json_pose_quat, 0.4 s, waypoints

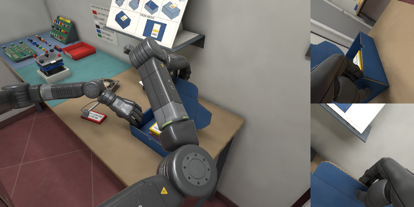R 651 -50 260, 27 0 -96, 96 0 27, 0, tips 15 37 124, 21 51 125, 4 52 124, -13 52 122, -28 54 110. L 532 65 53, 38 -23 -89, -3 97 -26, 7, tips 15 -34 124, 21 -54 125, 4 -57 126, -13 -61 121, -28 -53 109. Base. Camera 167 -395 643, 56 52 -64, 66 -75 -3
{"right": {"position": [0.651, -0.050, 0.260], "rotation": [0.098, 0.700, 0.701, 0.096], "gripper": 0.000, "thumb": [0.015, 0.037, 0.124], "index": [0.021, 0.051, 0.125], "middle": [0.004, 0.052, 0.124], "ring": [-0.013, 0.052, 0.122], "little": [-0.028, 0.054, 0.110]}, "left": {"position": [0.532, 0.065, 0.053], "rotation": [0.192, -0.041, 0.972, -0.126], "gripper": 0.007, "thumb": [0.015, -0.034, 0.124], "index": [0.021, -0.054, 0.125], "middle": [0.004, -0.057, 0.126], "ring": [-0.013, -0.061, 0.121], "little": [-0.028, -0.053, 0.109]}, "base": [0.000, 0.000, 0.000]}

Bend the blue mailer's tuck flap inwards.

{"right": {"position": [0.651, -0.051, 0.260], "rotation": [0.098, 0.701, 0.700, 0.097], "thumb": [0.016, 0.050, 0.120], "index": [0.020, 0.046, 0.123], "middle": [0.004, 0.049, 0.124], "ring": [-0.012, 0.049, 0.121], "little": [-0.027, 0.051, 0.109]}, "left": {"position": [0.532, 0.063, 0.053], "gripper": 0.000, "thumb": [0.016, -0.048, 0.120], "index": [0.021, -0.047, 0.122], "middle": [0.004, -0.053, 0.124], "ring": [-0.012, -0.058, 0.121], "little": [-0.027, -0.053, 0.109]}}
